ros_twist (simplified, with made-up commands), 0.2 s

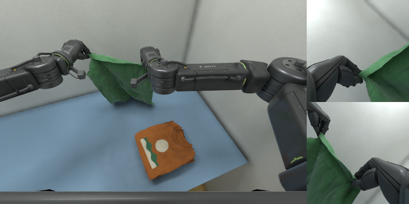R 552 35 1160, 55 16 -82, 79 22 57, 0, tips 12 31 105, 18 43 106, 4 42 106, -10 38 102, -23 40 92. L 589 259 1168, 63 -9 -77, -77 10 -63, 0, tips 10 -35 105, 21 -38 104, 2 -43 106, -11 -38 103, -23 -39 92. Base. Head 0 54. Camera 127 1 1498, 58 0 -82, 0 -100 0

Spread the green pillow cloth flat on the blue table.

right_twist: {linear: {x: 0.045, y: -0.020, z: 0.173}, angular: {x: 0.08, y: -0.26, z: 0.09}}
right_gripper: {position: 0.000}
right_thumb: {thumb_x: 0.000, thumb_y: 0.000, thumb_z: 0.000}
right_index: {index_x: 0.000, index_y: 0.000, index_z: 0.000}
right_middle: {middle_x: 0.000, middle_y: 0.000, middle_z: 0.000}
right_ring: {ring_x: 0.000, ring_y: 0.000, ring_z: 0.000}
right_little: {little_x: 0.000, little_y: 0.000, little_z: 0.000}
left_twist: {linear: {x: -0.013, y: -0.016, z: 0.159}, angular: {x: -0.04, y: -0.16, z: -0.14}}
left_gripper: {position: 0.000}
left_thumb: {thumb_x: 0.000, thumb_y: 0.000, thumb_z: 0.000}
left_index: {index_x: 0.000, index_y: 0.000, index_z: 0.000}
left_middle: {middle_x: 0.000, middle_y: 0.000, middle_z: 0.000}
left_ring: {ring_x: 0.000, ring_y: 0.000, ring_z: 0.000}
left_little: {little_x: 0.000, little_y: 0.000, little_z: 0.000}
cmd_vel: {linear: {x: 0.000, y: 0.000}, angular: {z: 0.00}}
head: {pan: 0.00, tilt: 0.00}
